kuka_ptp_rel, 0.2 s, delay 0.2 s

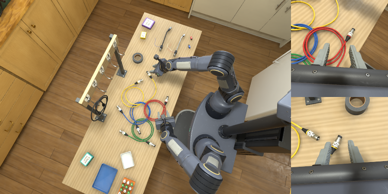R joints -38 40 -49 111 52 7 135, 555 -225 97, 57 -5 -82, -10 -100 0, 36. L joints -4 19 2 133 74 21 55, 385 47 126, 32 -66 -68, -86 -50 8, 43. Torso joints 478. Base. Camera 403 282 1222, 11 -26 -96, -93 -37 -1

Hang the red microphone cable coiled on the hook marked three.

L: PTP_REL {A1 -8.82, A2 3.17, A3 -5.90, A4 -1.05, A5 -8.37, A6 -1.41, A7 8.44}
